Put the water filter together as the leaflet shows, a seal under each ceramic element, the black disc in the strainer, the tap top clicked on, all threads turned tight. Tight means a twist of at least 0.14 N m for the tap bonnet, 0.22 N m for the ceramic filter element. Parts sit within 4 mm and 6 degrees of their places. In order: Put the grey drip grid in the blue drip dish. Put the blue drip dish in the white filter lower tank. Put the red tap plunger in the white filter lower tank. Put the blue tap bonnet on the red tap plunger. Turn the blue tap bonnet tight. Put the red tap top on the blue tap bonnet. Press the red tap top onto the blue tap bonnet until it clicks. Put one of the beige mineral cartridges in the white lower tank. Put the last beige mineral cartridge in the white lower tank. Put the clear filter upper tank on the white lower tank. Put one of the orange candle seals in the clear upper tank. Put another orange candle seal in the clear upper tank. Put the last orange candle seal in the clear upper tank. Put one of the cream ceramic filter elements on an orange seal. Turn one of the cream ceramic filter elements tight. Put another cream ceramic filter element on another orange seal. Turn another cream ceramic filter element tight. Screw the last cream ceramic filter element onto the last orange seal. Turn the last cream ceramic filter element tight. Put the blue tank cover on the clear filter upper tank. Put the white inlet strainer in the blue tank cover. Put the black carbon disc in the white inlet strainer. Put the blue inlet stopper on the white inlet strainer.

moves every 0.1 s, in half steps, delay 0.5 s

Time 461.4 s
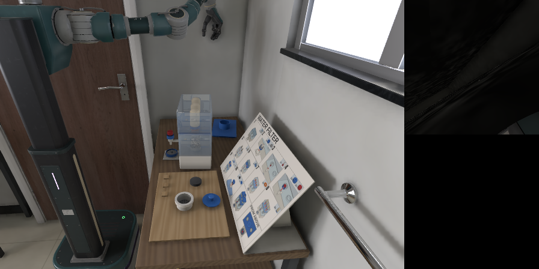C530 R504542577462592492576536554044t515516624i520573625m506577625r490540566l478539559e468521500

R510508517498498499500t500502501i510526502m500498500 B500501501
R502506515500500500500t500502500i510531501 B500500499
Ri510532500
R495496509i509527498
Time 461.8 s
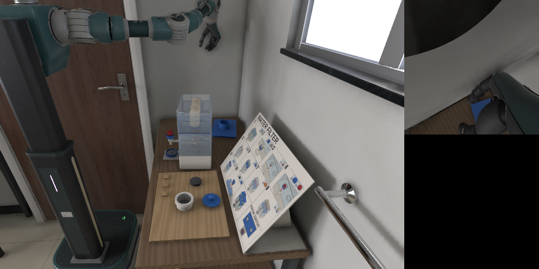C530 R501553578454589498568537564037t515516624i519559623m506577625r490540566l478539559e470529500

Ri508527498
R494498519t500499500i508525497m500501500
R501510517496496499500t500493500i507529495m500507500
R511526514495500496500t500488500i507534494m500512500
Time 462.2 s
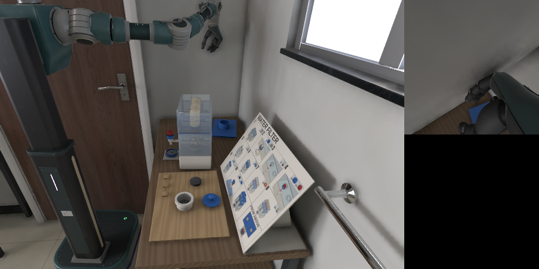C530 R504554577455589502572535560038t515518624i524568625m506575625r490540566l478539559e472528493

R518552503492506491500t500484500i507537492m500516500
R522576490491512489500t500487500i506531492m500513500
R522594473489518486500i505526492
R527600458490522483500i504515495
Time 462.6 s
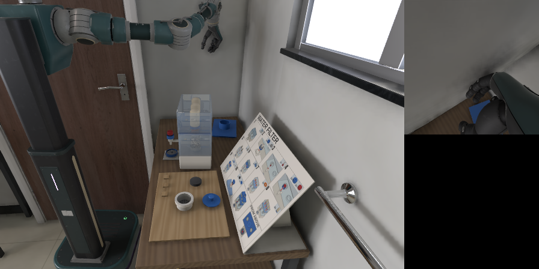C530 R504555576455589501572535560046t515517624i525579625m506577625r490540566l478539559e472528492

R530602446491526481500i501502499
R531602442491528481500i496484507
R531606444493528481500i495479508
R532608447493530481500i495481506
